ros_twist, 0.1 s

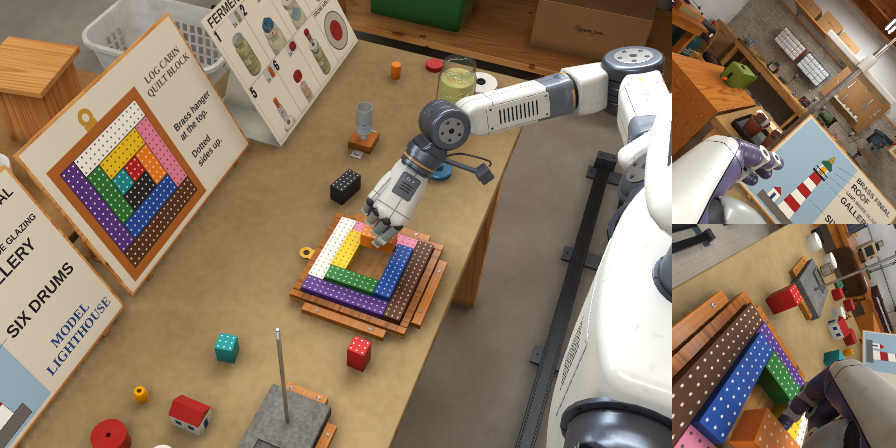R 470 -264 69, 39 0 -92, 0 100 0, 13, tips 15 27 124, 16 66 125, 7 45 63, -10 43 56, -22 42 51. L 454 421 257, 65 -76 -6, -76 -65 -3, 96, tips 15 12 123, 21 -106 124, 4 -106 125, -13 -107 122, -28 -104 102. Base. Camera 197 569 1043, 27 -62 -74, -92 -39 0

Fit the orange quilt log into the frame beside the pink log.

right_twist: {linear: {x: 0.001, y: 0.000, z: -0.042}, angular: {x: 0.00, y: 0.00, z: 0.00}}
right_gripper: {position: 0.000}
right_thumb: {thumb_x: 0.000, thumb_y: 0.000, thumb_z: 0.000}
right_index: {index_x: 0.000, index_y: 0.000, index_z: 0.000}
right_middle: {middle_x: 0.000, middle_y: 0.000, middle_z: 0.000}
right_ring: {ring_x: 0.000, ring_y: 0.000, ring_z: 0.000}
right_little: {little_x: 0.000, little_y: 0.000, little_z: 0.000}
left_twist: {linear: {x: 0.000, y: 0.000, z: 0.000}, angular: {x: 0.00, y: 0.00, z: 0.00}}
left_gripper: {position: 0.096}
left_thumb: {thumb_x: 0.000, thumb_y: 0.000, thumb_z: 0.000}
left_index: {index_x: 0.000, index_y: 0.000, index_z: 0.000}
left_middle: {middle_x: 0.000, middle_y: 0.000, middle_z: 0.000}
left_ring: {ring_x: 0.000, ring_y: 0.000, ring_z: 0.000}
left_little: {little_x: 0.000, little_y: 0.000, little_z: 0.000}
cmd_vel: {linear: {x: 0.000, y: 0.000}, angular: {z: 0.00}}
